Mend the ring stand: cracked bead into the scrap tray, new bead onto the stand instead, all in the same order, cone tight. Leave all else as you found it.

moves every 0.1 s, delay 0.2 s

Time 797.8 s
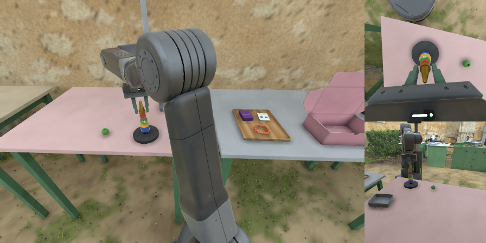C537 R455589395500600500403500475035e496514313

R501498499500538500500
R500498499500548500500
R500498499500550500500
R501499499500551500500
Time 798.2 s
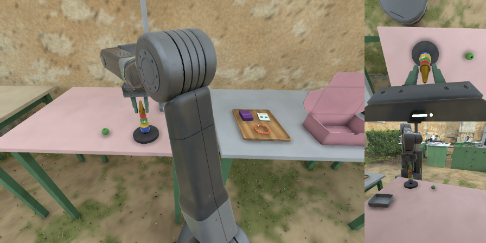C537 R455588395500600499401500512035e496514313

R501499499501551500500
R501499500501550500500
R501499499500550500500
R501500499499551500500
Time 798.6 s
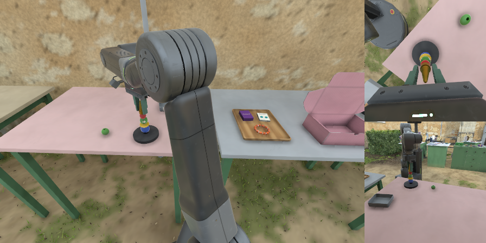C537 R455588395500600500437500578035e497514313

R500500499500551500500
R500499500500550500500
R501499499500550500500
R501500499500550500500
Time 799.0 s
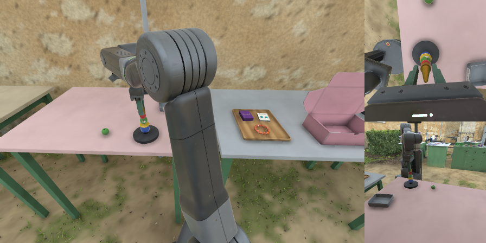C537 R455588395500600500510500600035e496514313

R501499499500550500500
R501499500500551500500
R501499500500551500500
R500500499500550500500
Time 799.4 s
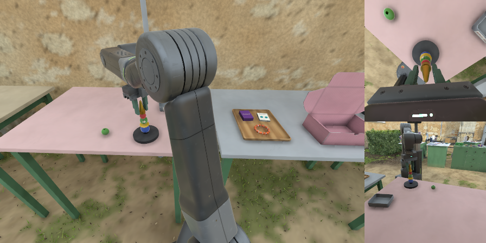C537 R455588395500600500576500565035e497514313

R500499499500550500500
R501499499501551500500
R501499499501551500500
R501499499500550501500
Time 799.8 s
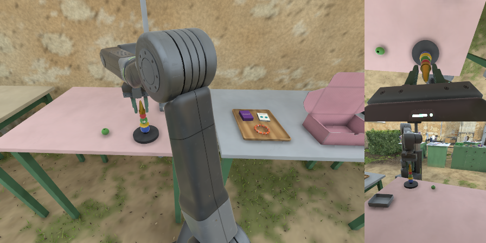C537 R455588395500600500600500493035e497514313

R501500500500550501500
R501500500500550500500
R501499499500550500500
R500499499500551500500
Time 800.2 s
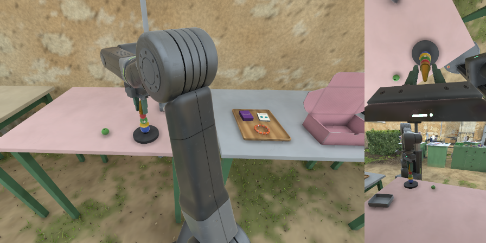C537 R455588395500600500567500426035e497514313

R501499499500551500500
R501500499500550500500
R501499499500549500500
R500500500500538500500
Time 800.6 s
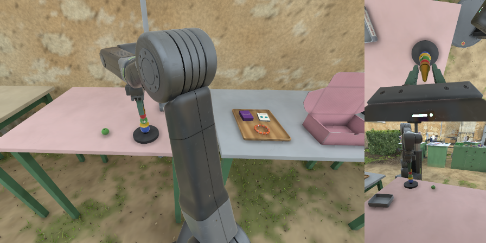C537 R455588395500600500496500400035e497514313

R501501500500522500500
R501501499501510500500
hold
hold
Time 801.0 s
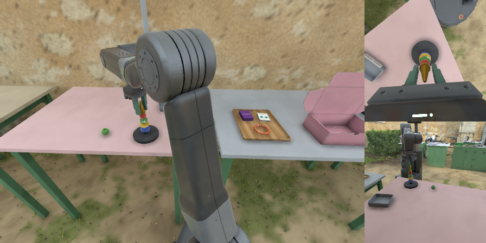C537 R455589395500600500450500413035e496514313

R501499500500500500479
hold
hold
R500500499
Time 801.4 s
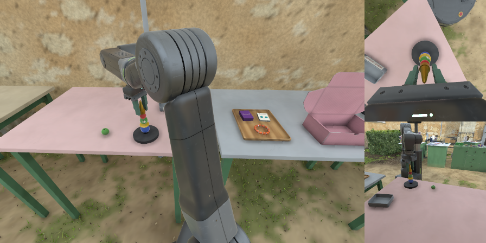C537 R455589395501600500449501414035e496514313

hold
hold
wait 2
R500500499500478500500
R500500499500456500500
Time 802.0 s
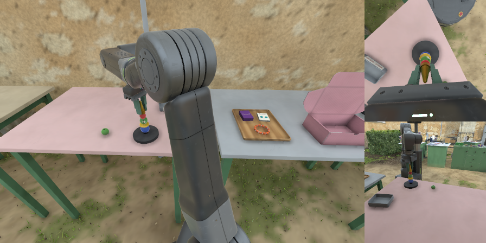C537 R455589395501600500449501414025e496514313

R500500499500449500500
R500500499500448500500
R500500499500448500500
R500500499500448500500
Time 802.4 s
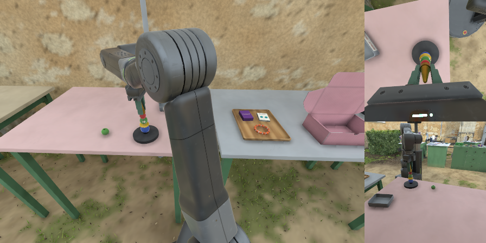C537 R455589395500600501508501400025e496514313

R500500499500448500500
R500500499500448500500
R500500499500447500500
R500500499500447500500
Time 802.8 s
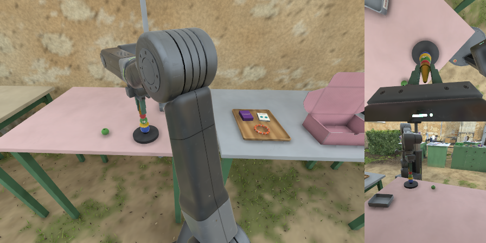C537 R455589395500600501576500435025e497514313

R500500499500448500500
R500500499500448500500
R500499499500448500500
R500499499500448500500
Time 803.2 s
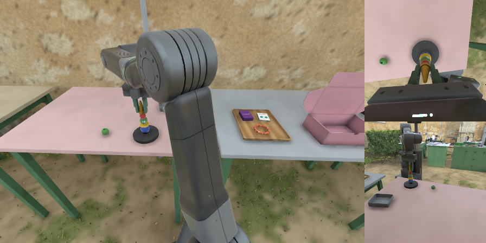C537 R455589395499600500600501508025e497514313

R500499499500448500500
R500499499500448500500
R500499499500447500500
R499499499500447500500
